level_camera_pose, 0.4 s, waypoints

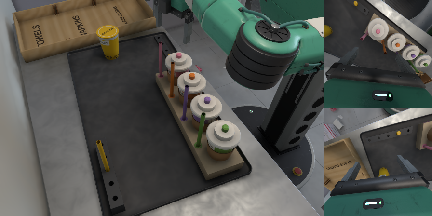R -45 561 1014, 0 100 0, 30 0 -95, 109. L 29 483 722, -1 100 0, 68 0 -73, 110. Camera 1516, 0 76 65, 100 1 0
R489640503500600500530500405109 L507621431499600500568500427110

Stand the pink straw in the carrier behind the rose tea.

L509618428500600500568500427110
